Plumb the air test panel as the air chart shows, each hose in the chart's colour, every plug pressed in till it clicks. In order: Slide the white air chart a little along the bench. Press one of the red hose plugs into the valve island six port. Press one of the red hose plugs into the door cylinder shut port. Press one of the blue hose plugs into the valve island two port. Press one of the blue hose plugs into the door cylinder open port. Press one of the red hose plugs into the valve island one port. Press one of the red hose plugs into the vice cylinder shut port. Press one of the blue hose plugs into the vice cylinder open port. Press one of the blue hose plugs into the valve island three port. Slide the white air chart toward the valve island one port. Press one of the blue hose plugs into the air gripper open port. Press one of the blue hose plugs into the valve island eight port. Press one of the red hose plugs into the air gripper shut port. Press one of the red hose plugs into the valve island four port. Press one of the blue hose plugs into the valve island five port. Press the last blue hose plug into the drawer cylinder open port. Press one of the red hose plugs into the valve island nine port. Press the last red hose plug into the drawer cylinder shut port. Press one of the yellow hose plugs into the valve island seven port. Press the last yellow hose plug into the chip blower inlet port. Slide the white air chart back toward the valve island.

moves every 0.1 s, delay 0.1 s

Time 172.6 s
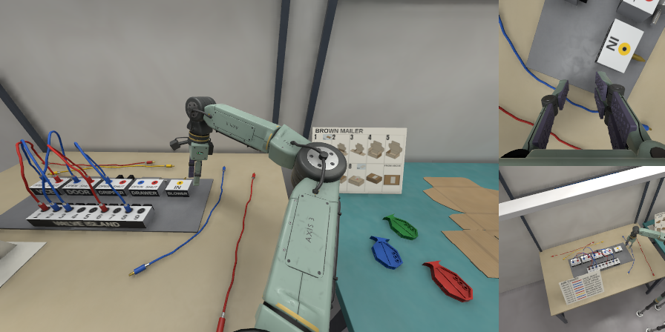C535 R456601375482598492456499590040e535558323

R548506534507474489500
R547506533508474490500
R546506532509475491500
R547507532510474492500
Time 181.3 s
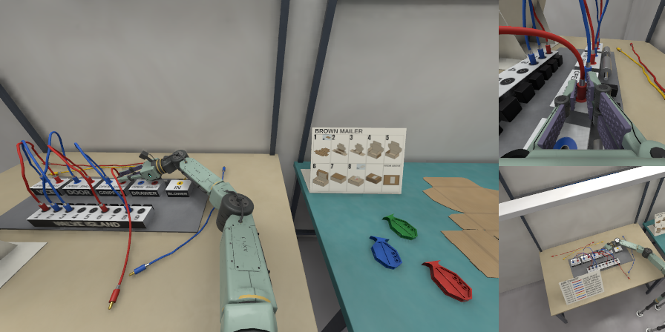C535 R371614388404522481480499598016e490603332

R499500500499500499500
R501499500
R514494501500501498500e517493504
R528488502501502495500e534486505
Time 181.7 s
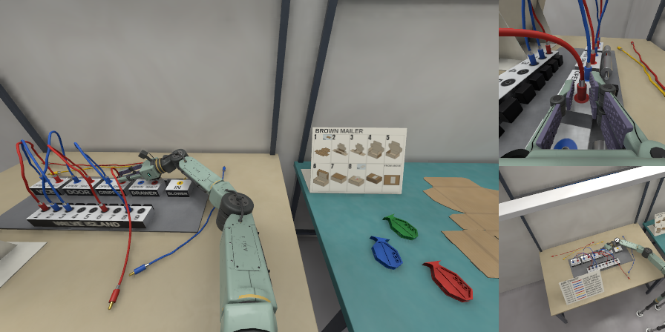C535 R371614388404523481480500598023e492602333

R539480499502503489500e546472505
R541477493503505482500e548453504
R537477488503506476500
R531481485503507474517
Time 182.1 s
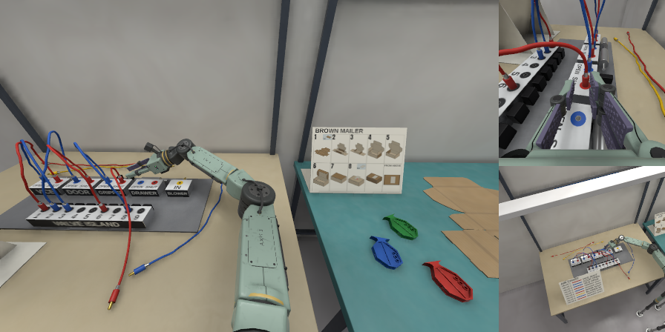C535 R387606386410542488487500599023e512584334

R524485484502508473500
R521487484501509473500
R519488483500509473500
R518492483499510474500e484455486
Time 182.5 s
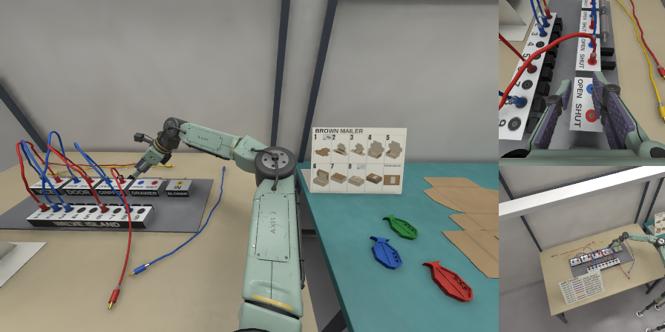C535 R397599380432573500500500600039e514556329

R517495482498511474500e481471490
R517499481497512475500e480483494
R519503479496514475500e481492498
R521508476495516477500e484501502
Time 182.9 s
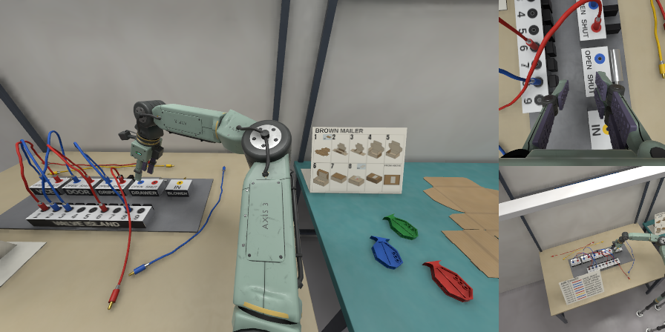C535 R406597372463593507517500598040e507546325

R523511469493518480500e492508505
R525514462493519482500e499515507
R522513455493521485500e505518507
R518512449493522488500e504513505
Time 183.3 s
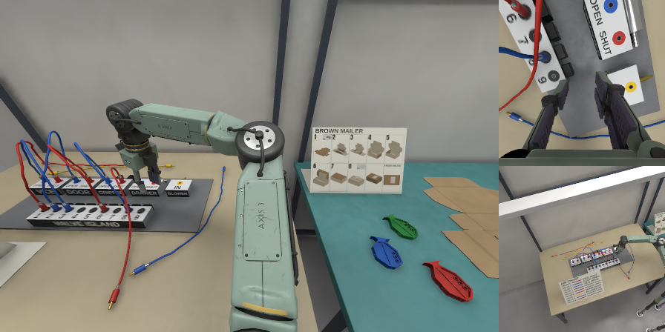C535 R416602358492600504544500590040e506551327

R511509448493522491500e501503501
R505507447493523492500
R500504446493522494500e494501501
R498502443492523495500e494508504
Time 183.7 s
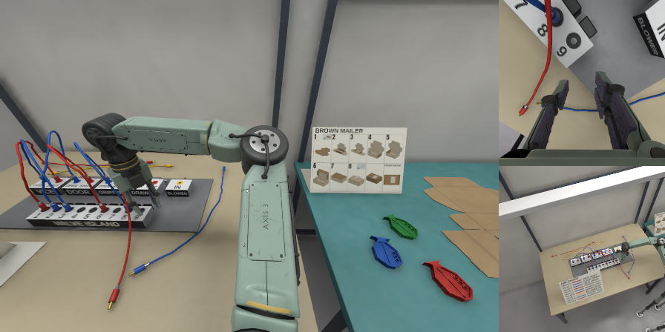C535 R420606336505600497571499570040e506550327

R496502442493524496500e494503502
R494502442493523497500e493504502
R493503444494521498500e493510504
R493506451495519499500e494507503
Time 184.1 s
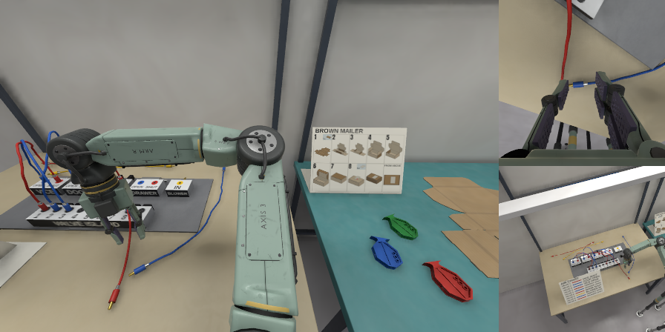C535 R419607312507599486591499542040e504553328

R494511459496516500500e494508503
R495514466496513500500e494518507
R496517478497508500500e495521508
R497518488498504500500
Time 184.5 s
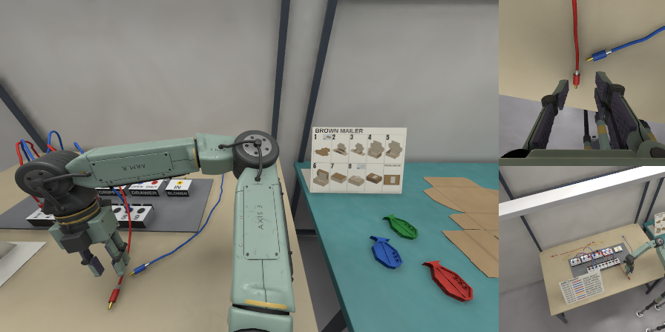C535 R417612296505598481598499521040e501558330

R499511496499502500500
R500504498
hold
R500500500
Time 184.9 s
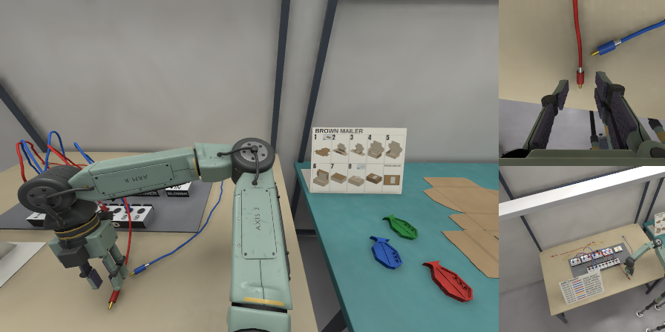C535 R417616294504598480598500518040e501559331

R500501501500500500483
R499505500
R499510500
R499516500500501501500
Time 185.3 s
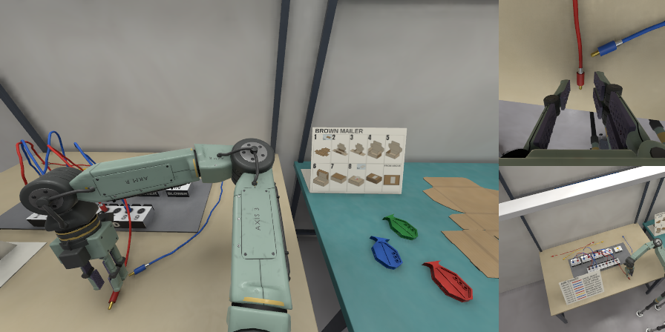C535 R416618294504598480598500518028e501560331

R499520499
R499518499
R500514500
R500510500
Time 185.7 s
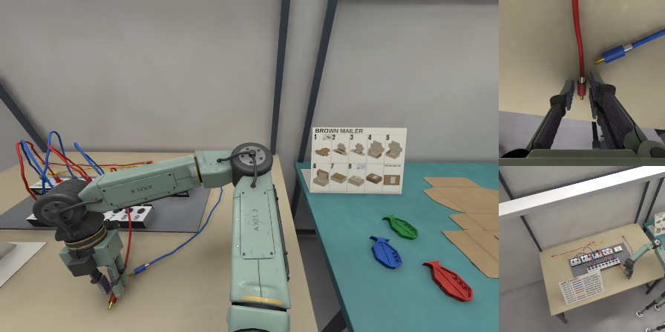C535 R416626294503598480598500517023e501564332

R500506500
R500503500
R500503500500500499477
R500502500
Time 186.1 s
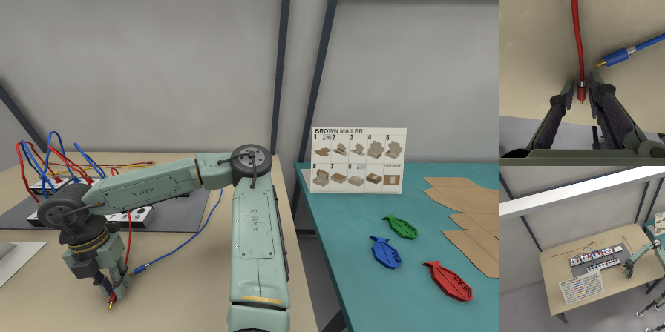C535 R416627294504598480598500517022e500564332

hold
hold
hold
hold
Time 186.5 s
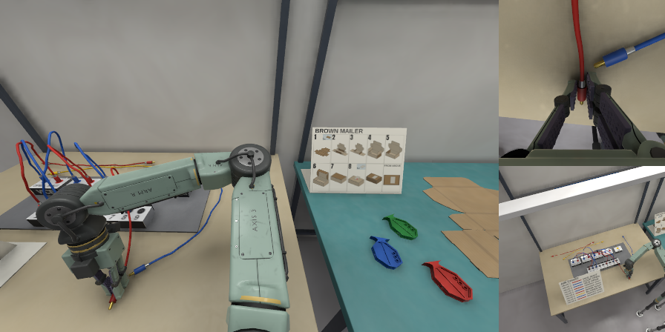C535 R416627294504598480598499517014e500564332

hold
hold
R496486503501499501500
R491470507503499502500
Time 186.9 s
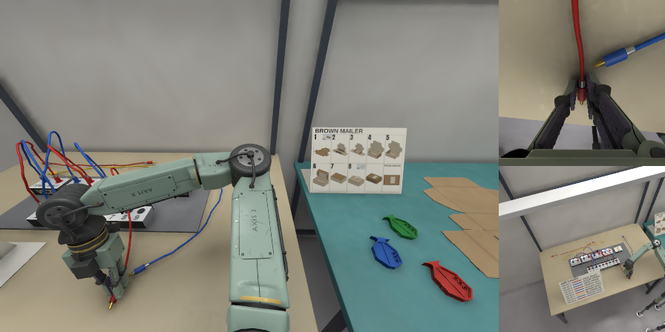C535 R416625295504598480598500518014e500563332

R482459514507498502500
R474457520511497502500
R466458526515497503500e470484492
R463461529518497504500e468490492
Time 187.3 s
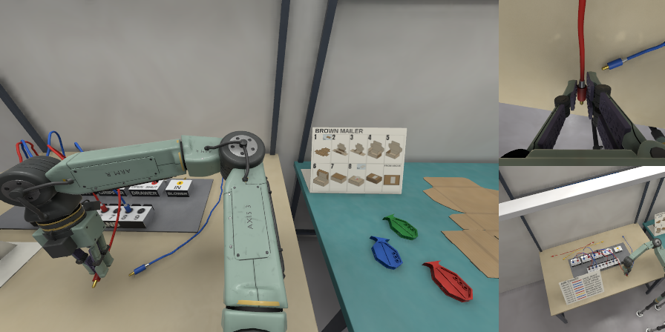C535 R405607303501600495598500521014e492554328

R460464532520497504500e468483488
R458463533522498505500e467482486
R458463531523500506500e468486486
R458462530525501506500e468485483
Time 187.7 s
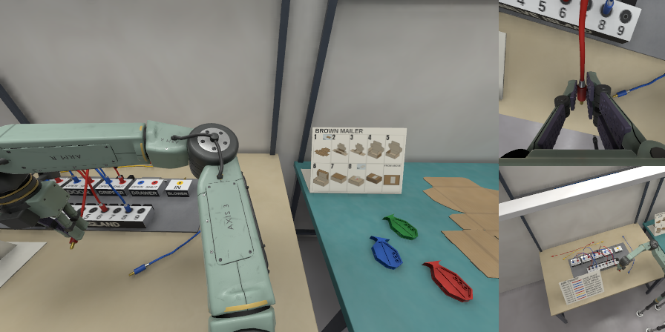C535 R388591316494597525597500524014e478547323

R459461529527503506500e466487481
R459460527528505507500e466487478
R459459528530506506500e463492477
R461463527530506506500e463495477
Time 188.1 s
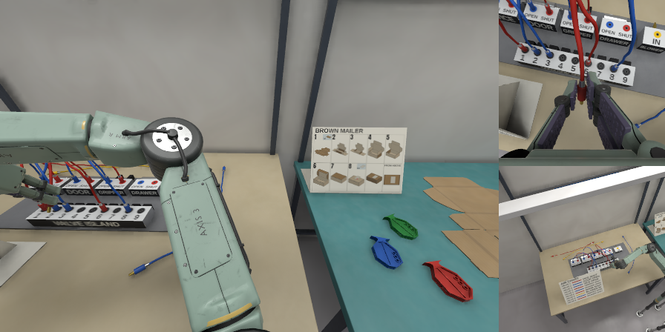C535 R370574328490579560598499517014e463542314

R467482526529504505500e471502484
R474504526529502505500e479515496
R482530525526501504500e486526506
R487548522522499503500
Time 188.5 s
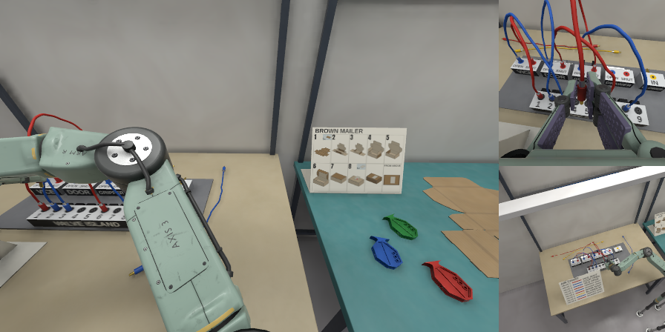C535 R359574339490549587599500512014e452548310

R491553518518498502500
R492552515515498502500e490522503
R493546511510499502500e489520500
R495540508507499501500e491520501
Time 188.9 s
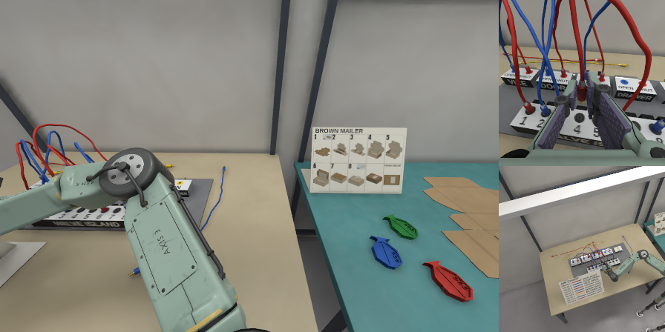C535 R355595346487528595599500514014e448558312

R498531505e493518502
R499525503502500500500e495513501
R500514501
hold
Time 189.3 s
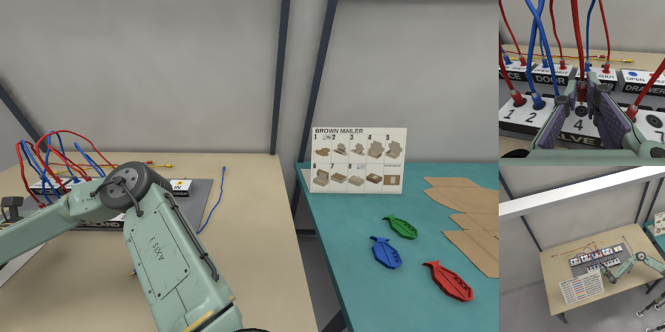C535 R355606347487524596599500514014e445564312

hold
hold
hold
R500504500501500500500
R500508499502500501500
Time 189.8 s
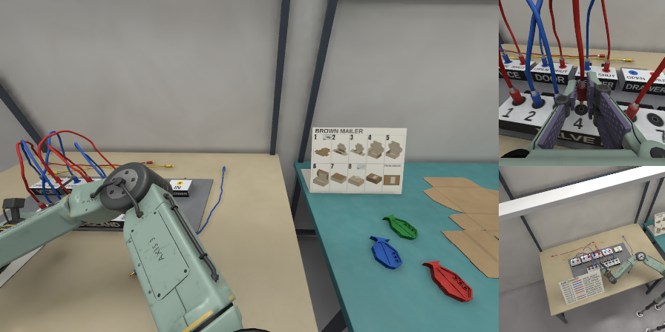C535 R355606347487524596599500514014e445564312

R499509499502500501500
R499508500
R500506500
R500506500
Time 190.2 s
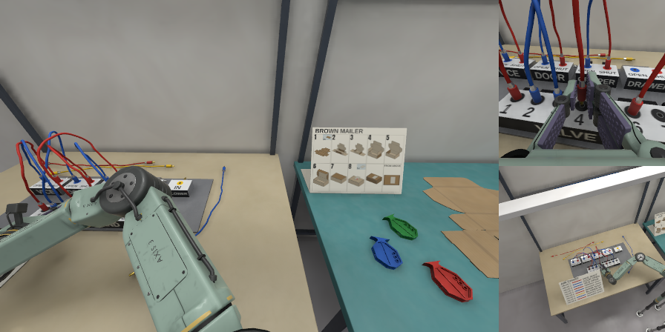C535 R354610347487522597599500514014e444566312

R500508500
R500511500
R500516500
R500518501
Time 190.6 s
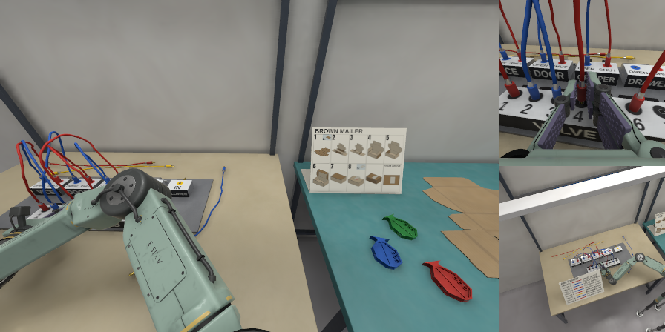C535 R354612347487521597599501514014e443568312

R499522501e498506499
R499524501e497505498
R500522501e498504499
hold
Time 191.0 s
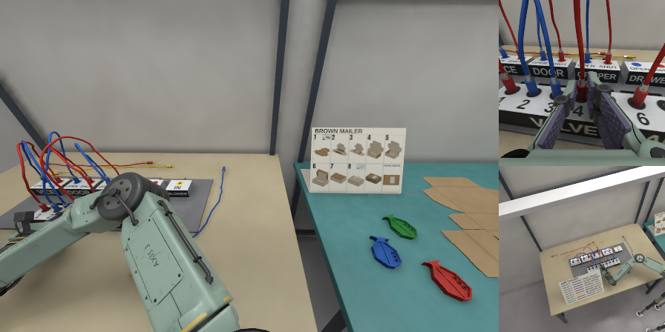C535 R354614347487518598599501513014e441569311

hold
hold
R499510501
R499501501495499498510
R500500501496499499509
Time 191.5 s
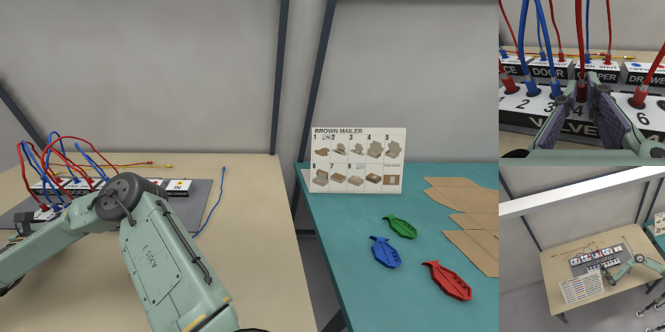C535 R354614347487519597599500514014e442567311

hold
R501500500
R501499498
R503495485498500499500
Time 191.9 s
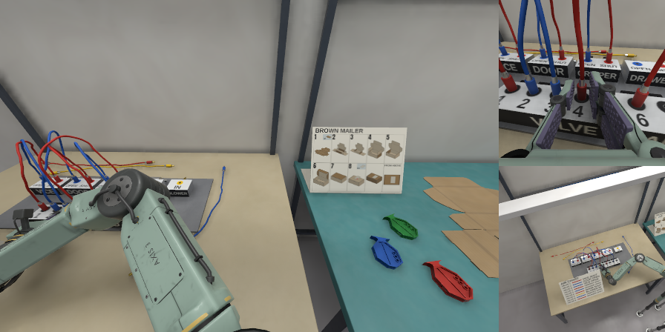C535 R355614347486522597599500514023e443566311

R508491472494499499500
R516489468486496498500
R524491473479494496500
R528495483475494495500
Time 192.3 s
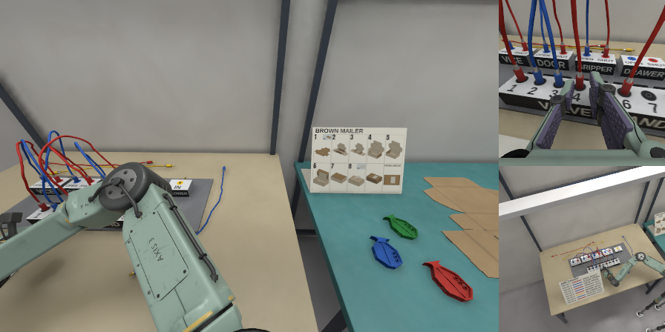C535 R360611336483535592598500518023e451560315

R529499492473494494517
R531501497471495493500
R536500497471496492500
R541499494471499492500
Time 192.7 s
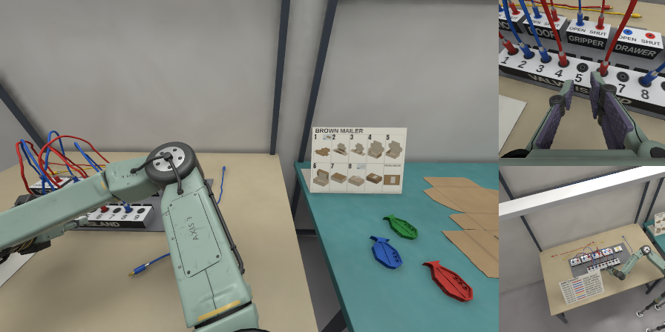C535 R372610332481569569596500527031e470557324

R546498491471503493500
R548497489472508494500
R549496487474512494500
R546495484476517496500
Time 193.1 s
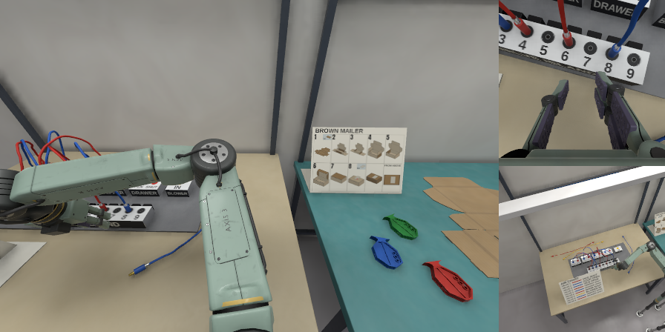C535 R392609328491592537598501520040e486560329

R541496483479521497500
R536497483481524499500
R531498484483525500500
R528499485486527501500
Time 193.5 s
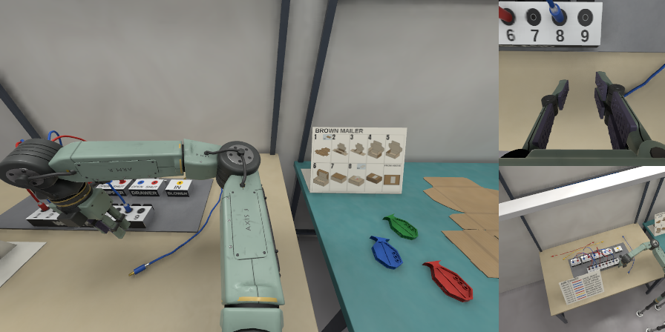C535 R408607321500599510599501490040e497563332

R526499485488528502500
R524499485489528504500
R522500486490528504500
R520503488491527504500
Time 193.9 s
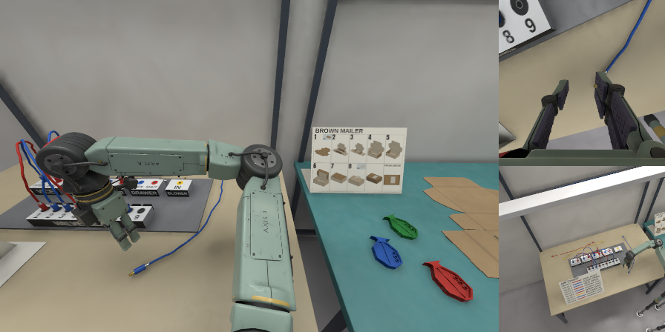C535 R419606314495600494587501451040e511565332

R517505490493524504500e531509497
R515510491495521504500e529512497
R512515492496518504500
R508519494497512503500
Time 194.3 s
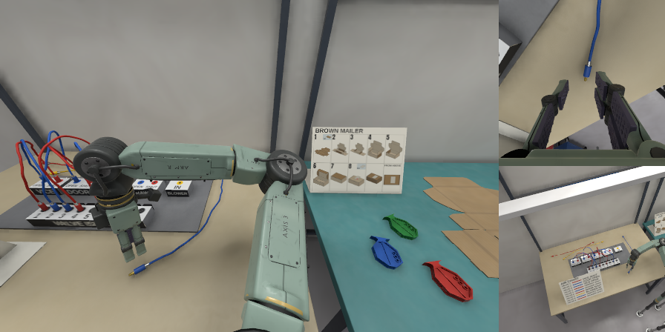C535 R426610310486598489566501425040e523569330

R505519497498506501500
R502512499499502500500
hold
hold
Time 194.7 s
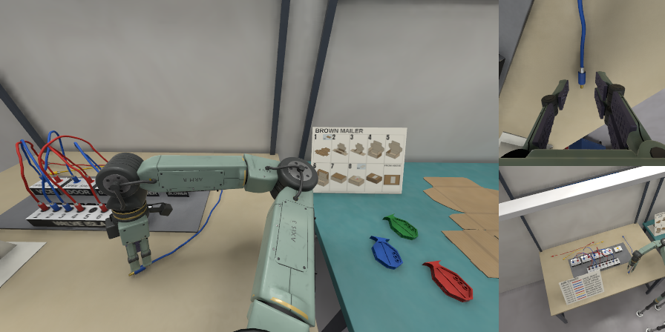C535 R428616309483598487559500420040e526572330

R500500500
R500501500500500500483
R500506500
R499511500
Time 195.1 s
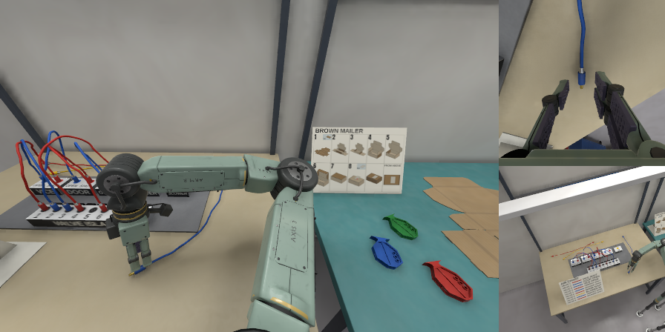C535 R428617309483598487559500420033e526572330

R499516499500501500500
R499519499
R500519500
R500515500
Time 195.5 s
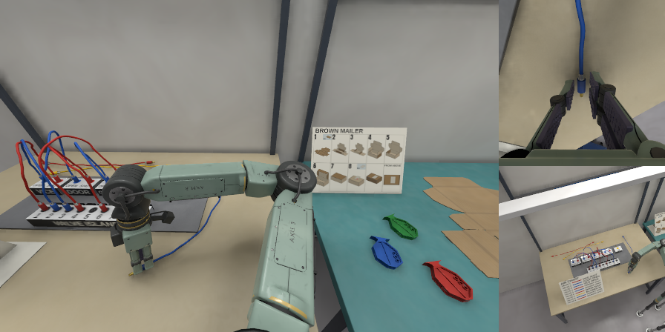C535 R428624309483598488559500419023e526575330

R500510500
R500506500
R500503500
R500502500500500500477
hold
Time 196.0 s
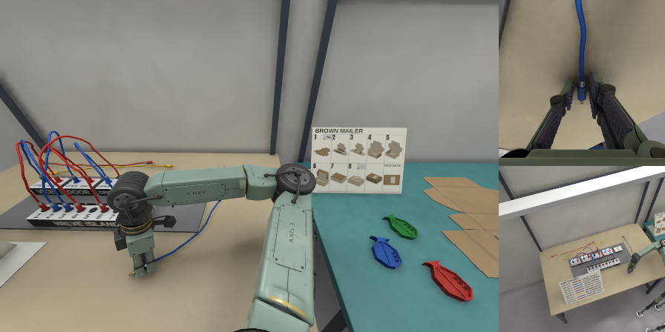C535 R427627309483598488559500419023e526577331

hold
hold
hold
hold
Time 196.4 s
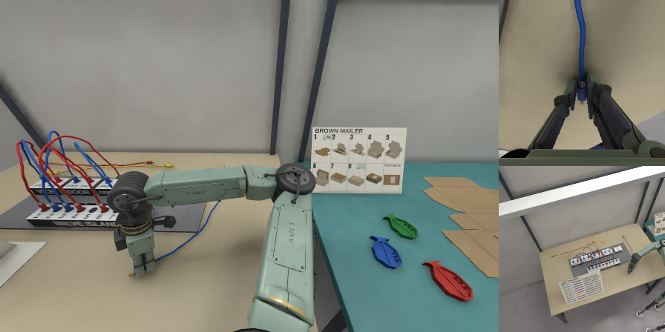C535 R428627308484598487559499419014e526577331

hold
hold
hold
hold
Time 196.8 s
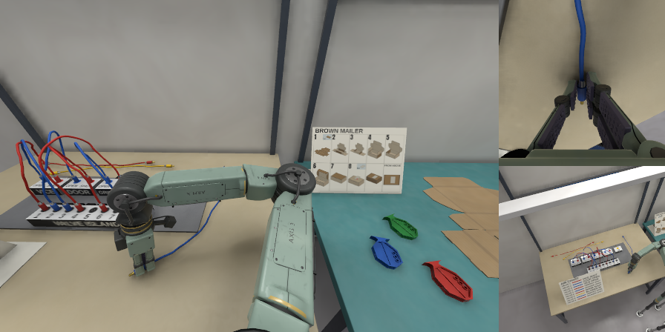C535 R428627309483598487559500419014e526577331

R496487501502499499500e492493502
R489473503503497497500
R474470505507493491500
R459476507512489486500
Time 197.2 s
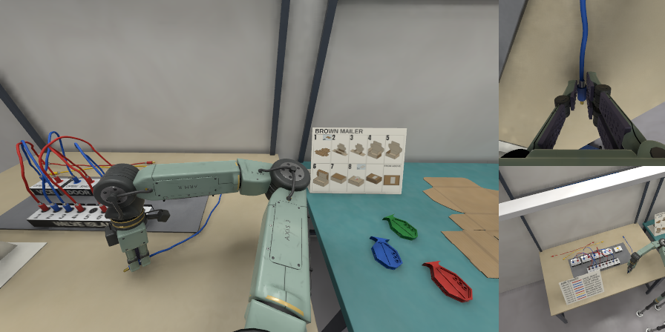C535 R422619310490599492563500422014e517570332

R447485507516487483500
R442493506518486483500e404471486
R441496506519485484500e407480477
R443497507520485485500e416486470
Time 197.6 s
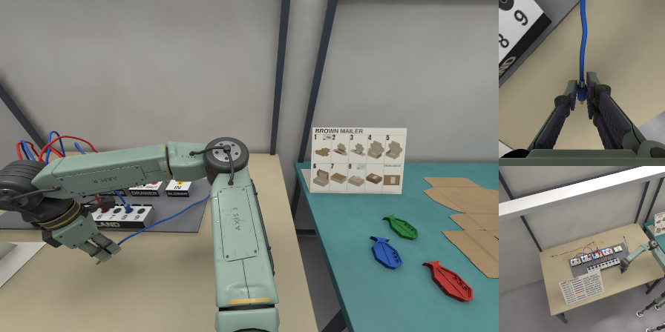C535 R399614312514598515577499436014e478557327

R445496510521483487500e426490466
R451496514521482489500
R462492521521482491500
R470488526522482491500
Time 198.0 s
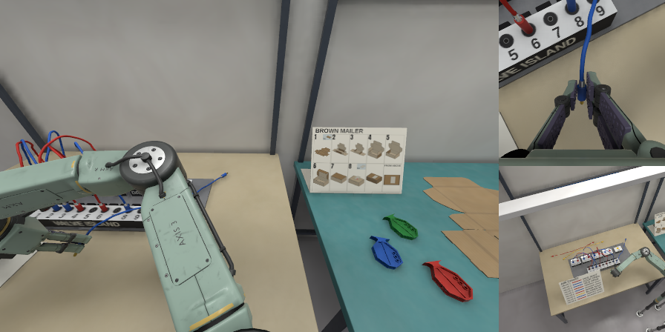C535 R379612318523585547590499457014e452553313

R476485530523482492500
R480482532524483493500
R485482532524483495500
R487482532524483496500
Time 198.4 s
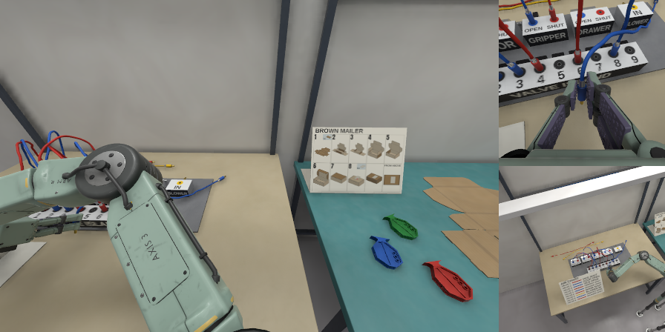C535 R370605331516562577598500480014e446550306

R489486530523484497500
R490490528521486498500e506503507
R493498524518488499500e507509511
R495505521515490500500
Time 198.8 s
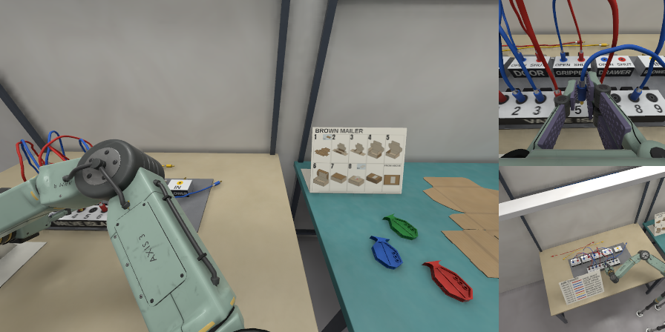C535 R366601343500536593600500500014e448550308

R497512514511492500500
R498516508506496500500
R500513503503498500500
R500505501
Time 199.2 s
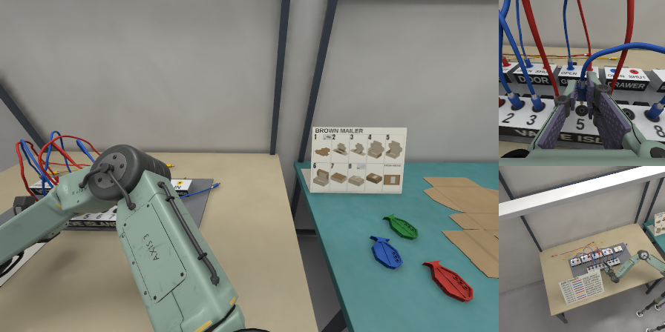C535 R365606347493525597600500507014e448553310

hold
hold
R500500500
hold
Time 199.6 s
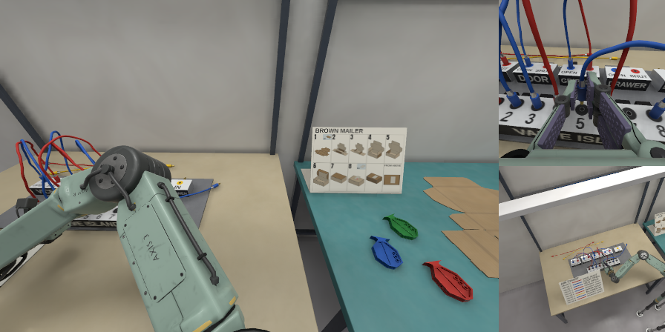C535 R365606347493525597600500508014e448553310

hold
R500504499501500500500
R500509499502500500500
R500509500502500500500
R500507500
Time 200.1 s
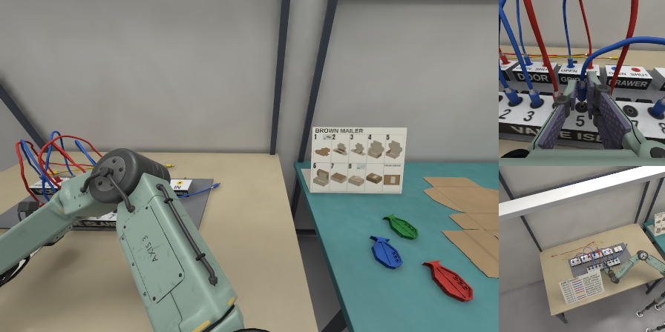C535 R365608347493523597600500508014e447555310

R500506500
R500507500
R500508500
R500511500
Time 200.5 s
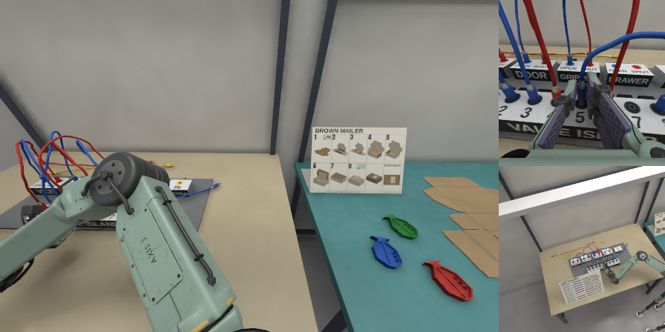C535 R365611347493522597600500507014e446556310

R500515500
R500518500
R500522500
R499524501
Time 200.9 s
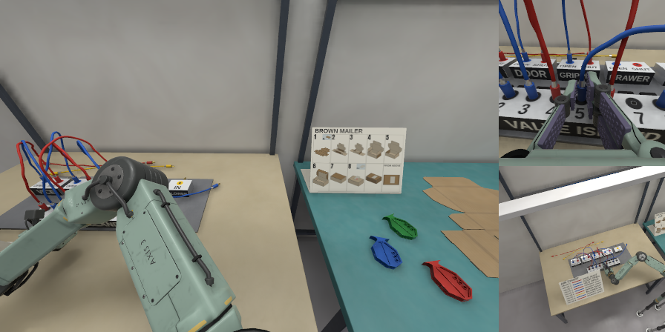C535 R364614347493519598600501507014e444559310

R499521502
R499519502
hold
hold
R499509502
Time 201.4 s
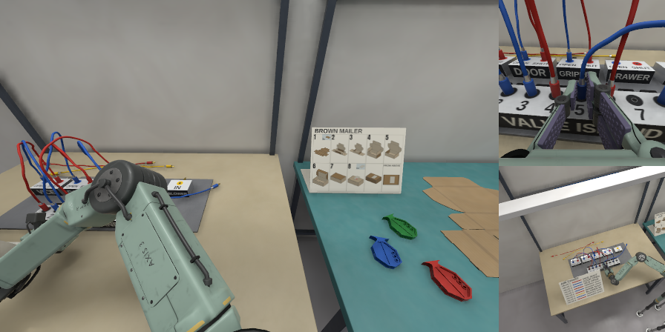C535 R364614347493518598600500507013e444560310

R499501502495499500510
R499500502
R500500502
hold
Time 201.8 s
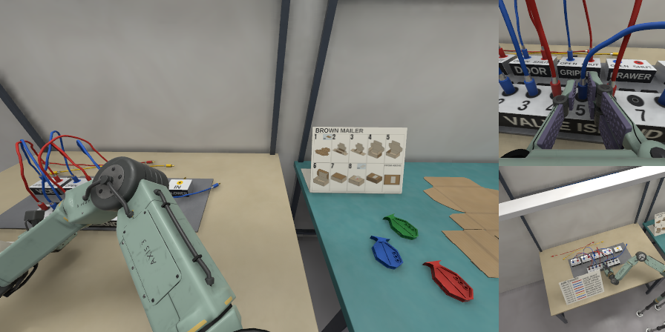C535 R365614346492522597600500508023e446558310

R501499499499500500500
R503495486498500500500e500492497
R506490472496498500500e503484496
R513487465489495499500e518478504
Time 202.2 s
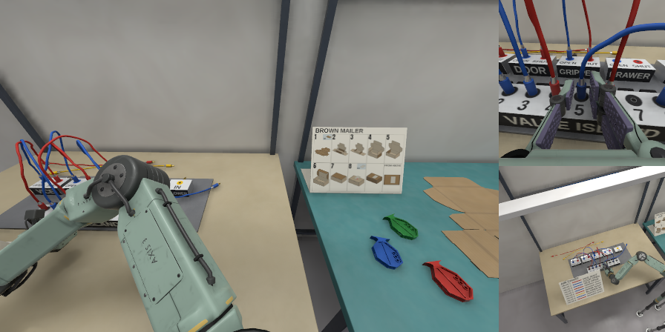C535 R366613342492524597600500508024e447555309

R522487469482493497500e536484518
R528490479478490496500e551495530
R531492489476487495516e562503535
R532494496477485494500e566513534
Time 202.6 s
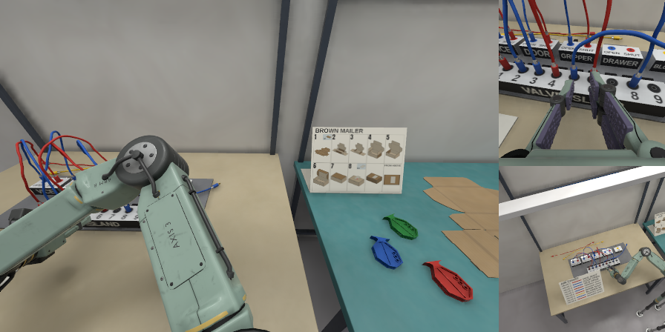C535 R375608331482549585598500521024e467551321

R532495499479484493500e564515527
R533496502482482493500e565511519
R535495504484480492500e567509513
R537496506485478491500
